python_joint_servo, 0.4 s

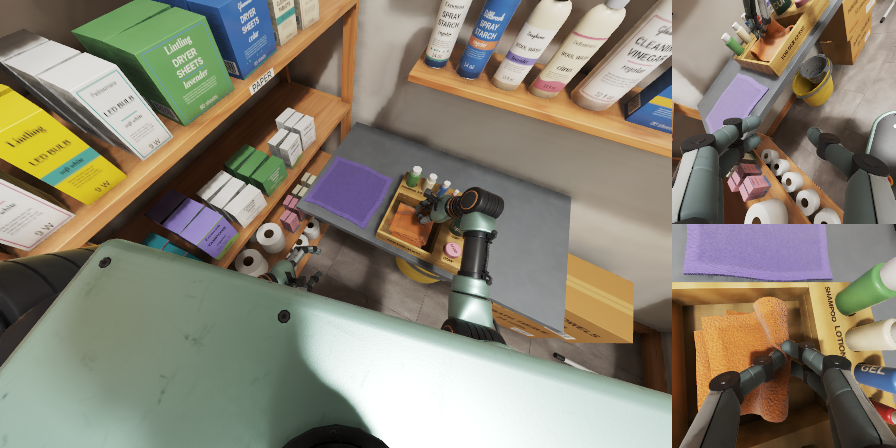R joints 12 0 92 21 -82 17, 564 -159 72, 36 35 -87, 92 -31 25, 0, tips 0 -8 145, 12 5 147, -12 8 144. L joints -55 -1 135 46 -41 -16, 285 124 107, 67 -47 -58, -74 -35 -57, 51, tips 0 34 145, 12 -33 147, -12 -34 147. Torso joints 706. Base. Camera 113 16 728, 44 12 -89, 26 -97 0
right.servo_j([0.208, 0.007, 1.608, 0.367, -1.431, 0.289])
right.gripper.move(0.000)
right.move_thumb(0.000, -0.008, 0.145)
right.move_index(0.012, 0.005, 0.147)
right.move_middle(-0.012, 0.008, 0.144)
left.servo_j([-0.966, -0.022, 2.357, 0.807, -0.721, -0.274])
left.gripper.move(0.051)
left.move_thumb(0.000, 0.034, 0.145)
left.move_index(0.012, -0.033, 0.147)
left.move_middle(-0.012, -0.034, 0.147)
torso.move(0.706)
base.move(0.000, 0.000, 0.000)

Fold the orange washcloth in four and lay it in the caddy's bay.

right.servo_j([0.182, -0.046, 1.575, 0.224, -1.269, 0.230])
right.move_thumb(0.000, 0.012, 0.134)
right.move_index(0.012, -0.012, 0.138)
right.move_middle(-0.012, -0.001, 0.140)
left.servo_j([-0.965, -0.023, 2.357, 0.807, -0.722, -0.275])
left.move_thumb(0.000, 0.035, 0.145)
left.move_index(0.012, -0.034, 0.146)
left.move_middle(-0.012, -0.033, 0.147)
